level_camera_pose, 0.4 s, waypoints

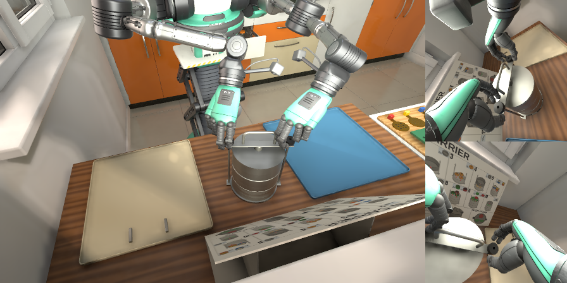R 24 418 430, -1 100 0, -34 0 -94, 33, tips 15 23 125, 24 71 126, 7 71 125, -10 41 61, -22 40 55. L 184 418 424, 0 100 0, 81 0 59, 33, tips 14 -23 124, 24 -71 125, 6 -71 125, -10 -41 60, -22 -41 54. Base. Camera 624, -3 70 71, 100 5 0
R506604357499600500466500406033t500500500i500500500m500500500r500500500l500500500 L546605356500600500581500559033t500500500i500500500m500500500r500500500l500500500 B500500500

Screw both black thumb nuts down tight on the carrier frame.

R506604357500600499541499409034r500500503l501499503 L546605356501600499555500583034r500501505l501501504
